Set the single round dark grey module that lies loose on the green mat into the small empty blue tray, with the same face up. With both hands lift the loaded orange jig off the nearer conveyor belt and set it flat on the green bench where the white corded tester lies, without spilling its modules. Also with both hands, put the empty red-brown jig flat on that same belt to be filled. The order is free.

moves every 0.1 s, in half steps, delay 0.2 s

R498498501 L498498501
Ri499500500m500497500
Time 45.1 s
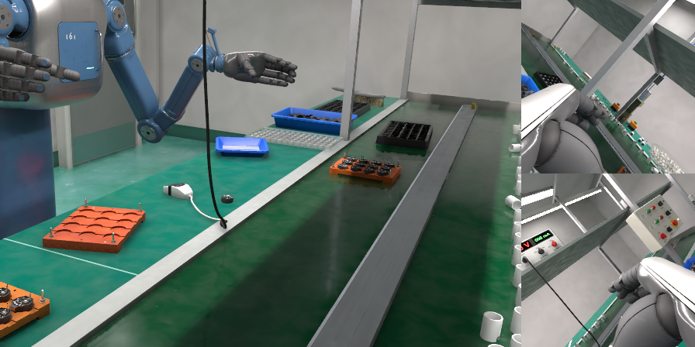C517 R400537534599513495498479402136t521485675i530648677m506649678r482650673l460647646e302628619 L513551714558519421419508442136t521515675i530352677m506351678r482350673l460353646e398620806

Ri497500500m500473498r500485502l500497502
Ri494500500m501438479r501441491l502469509
Ri493500499m502425446r502417458l509424494
Rm503448440r503433425l510416454
Rm502480460r502472437l506449436
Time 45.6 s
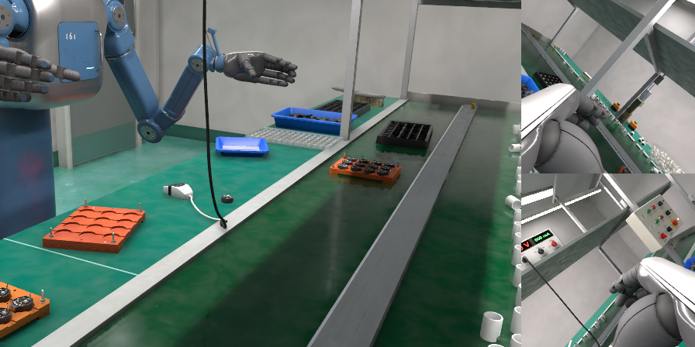C517 R400537534599513495498479402125t521485675i526648677m506614673r482623674l461636651e302628619 L513551714558519421419508442136t521515675i530352677m506351678r482350673l460353646e399620806

Rr501496469l501488453
Rm500499491r501500493l500502480
Ri500501500r500500497l501502492
R504500505t500503501i500498500r500500498
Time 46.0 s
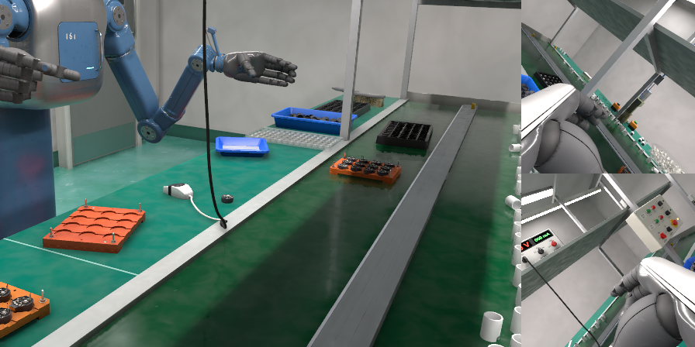C517 R400537534599513495497479402097t521484675i522643678m509562612r485557597l469554592e302628619 L513551714558519421419508442136t521515675i530352677m506351678r482350673l460353646e399620806

R511504507t500507501i500494500
R524510511500500503500t500510501i500491500
R535516516499498506500t500510501i500491500
R550522522500498510500t500510500i500491500
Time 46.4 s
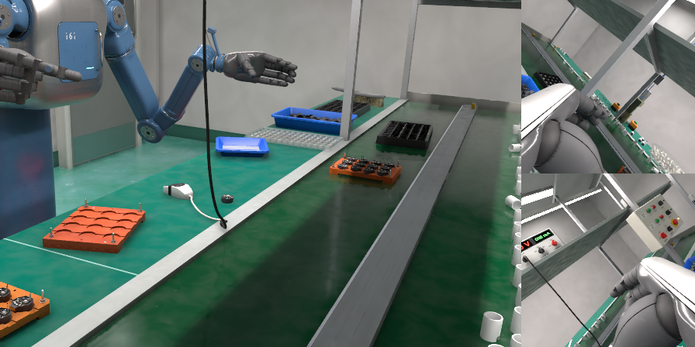C517 R401538535599513495498479402091t522488676i522640678m509562606r486557594l470556585e303628620 L513551714558519421419508442136t521515675i530352677m506351678r482350673l460353646e399620806

R560528524501498517500t500510500i500491500
R568530528500496523500t500510500i500490500
R569530529500496526500t499510500i499490500
R571532528501494527500t499511500i499489500
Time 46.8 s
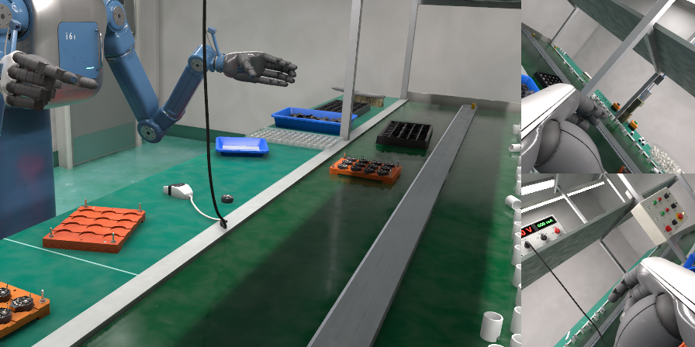C517 R411543538598520496500479402071t522502677i522627678m509562606r486557594l470556585e308629621 L513551714558519421419508442136t521515675i530352677m506351678r482350673l460353646e399620806

R571530528501494527500t500510500i500489494
R571532528501494527500t501509499i501489488
R569532529501496527500t500509494i501491483
R571532528501496527500t500510486i500497491
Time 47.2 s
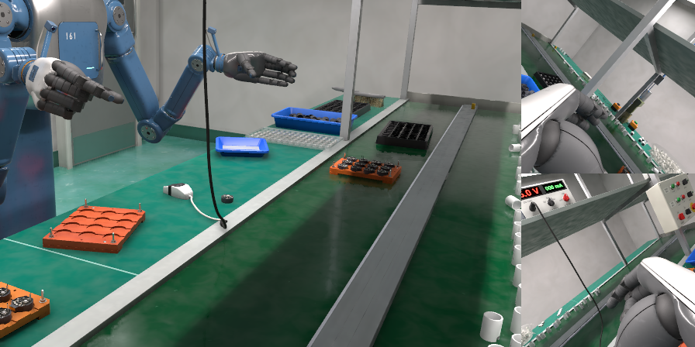C517 R424550543594535499506480402053t521514677i521615678m509562606r486557594l470556585e316627615 L513551714558519421419507442136t521515675i530352677m506351678r482350673l460353646e399620806

R572530530500494528500t501508483i501497491
R574532529500494528500t500503491e553476461
R571530528501494527500t501503492e556474464
R571532528501494527500t500503499i500499501m500500499e559474468
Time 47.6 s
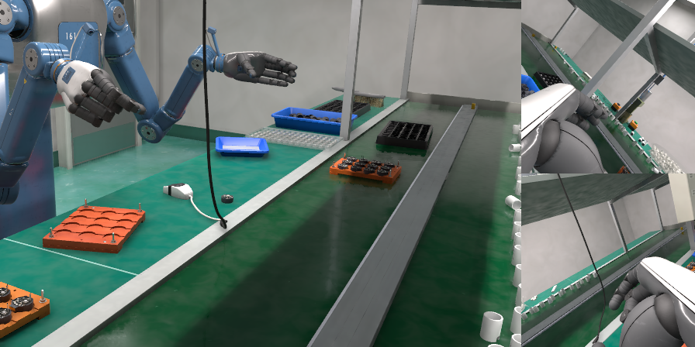C517 R440559550584554502513483402032t522528663i522603660m509562606r486557594l470556585e326624609 L513551714558519421419507442136t521515675i530352677m506351678r482350673l460353646e398620806

R572532530501494527500t500506498i500495500m500500496r500501497l500500497e564474475
R574532529501496527500t500501497i500500499m501500500r500501500l500499500e565472479
R574532529500496526500t500502499i500498498m501500500r500500499l501500500e568470482
R572534530500494526500t501498498i500503500m500500502r500500502l501500502
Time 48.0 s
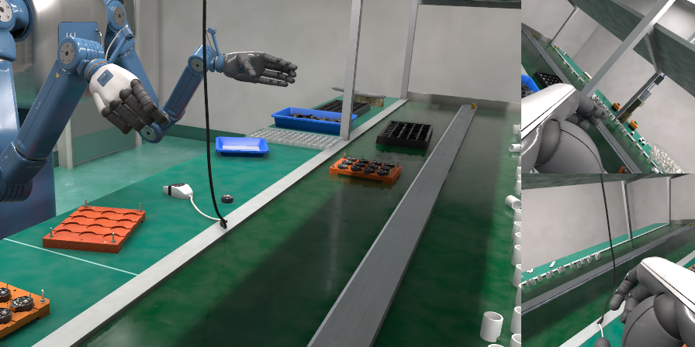C517 R454567556573569505520486403027t522533658i523599657m509562604r486557593l470556584e338619603 L513551714558519421419507442136t521515675i530352677m506351678r482350673l460353646e398620806

R571538528501494527500l500500501
R569540527501494527500
R567544526500496526500
R564548526500496526500
